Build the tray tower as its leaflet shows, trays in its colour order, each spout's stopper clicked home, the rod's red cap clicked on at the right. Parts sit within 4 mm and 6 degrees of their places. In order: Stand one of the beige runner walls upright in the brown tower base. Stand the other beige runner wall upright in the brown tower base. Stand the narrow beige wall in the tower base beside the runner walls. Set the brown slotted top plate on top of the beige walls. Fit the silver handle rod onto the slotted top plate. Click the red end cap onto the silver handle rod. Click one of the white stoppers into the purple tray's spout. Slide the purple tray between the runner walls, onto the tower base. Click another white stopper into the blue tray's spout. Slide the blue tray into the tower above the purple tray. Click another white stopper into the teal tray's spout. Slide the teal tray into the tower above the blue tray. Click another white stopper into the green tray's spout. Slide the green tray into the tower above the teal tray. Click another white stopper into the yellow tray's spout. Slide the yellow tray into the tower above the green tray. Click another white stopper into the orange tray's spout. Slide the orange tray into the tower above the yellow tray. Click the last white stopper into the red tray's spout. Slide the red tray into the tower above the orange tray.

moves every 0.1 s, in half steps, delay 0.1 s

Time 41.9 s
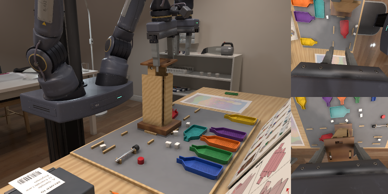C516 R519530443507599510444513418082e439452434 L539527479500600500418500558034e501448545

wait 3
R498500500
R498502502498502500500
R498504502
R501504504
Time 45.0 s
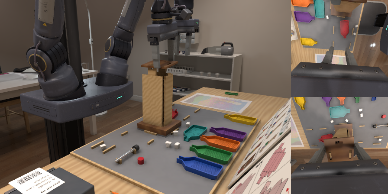C516 R519531443507599509443512419082e439453434 L539527479500600500418500558034e501448545

R498522502486500509500
R497522503488500509500
R497518503493500506500
R496516501
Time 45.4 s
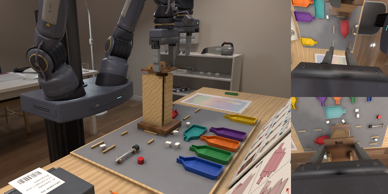C516 R519536444501600500442501418082e444454436 L539527479500600500418500558034e501448545

R498512500
R498510500
hold
hold
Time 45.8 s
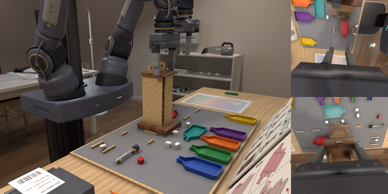C516 R519539444501600500442500418082e445454436 L539527479500600500418500558034e501448545

R498500502
hold
hold
hold
R498500500500500500511
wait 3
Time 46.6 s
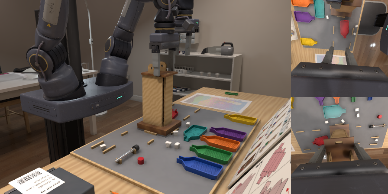C516 R519539444500600500442500418082e445455436 L539527479500600500418500558034e501448545

hold
R498498500
R498474500 L475490507
R498432500 L434476516
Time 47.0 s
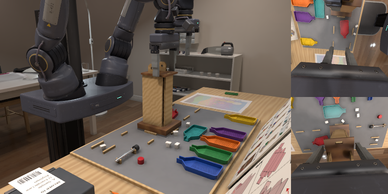C516 R519539444500600500442500418093e445455436 L539527479500600500418500558034e501448545

R490426482498502498460 L401464523
R475464442498506498460 L391462525
R465504411498510498460 L394464523
R457518403498514498500 L394466519
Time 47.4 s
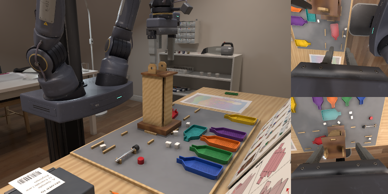C516 R517529436501600499440500420093e440452436 L519520484500600499418501558034e494445554

R448520409498518498460 L389476507
R438522419495520497460 L389492489
R433528424493524497473 L402512464
R428530432493526497500 L422532439500500500500
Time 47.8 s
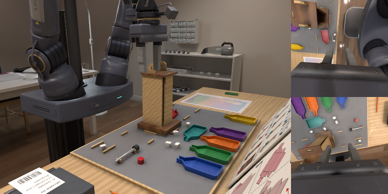C516 R505533417503600496430499428042e431451432 L497517483500600500418500558034e488444560

R424532432493528495500 L435548424
R423532435495528495500 L441556416
R423532437495528495500 L447556415
R423532437493528497500 L451556414
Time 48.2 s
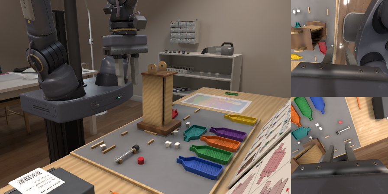C516 R490541403505600492417499444032e421450431 L483527467500600500418500558034e489444544

R425532438493528497500 L458558417e486520399
R423532437493530497500 L465562413
R423532437493528495500 L479564410
R423532437493528495500 L497566411
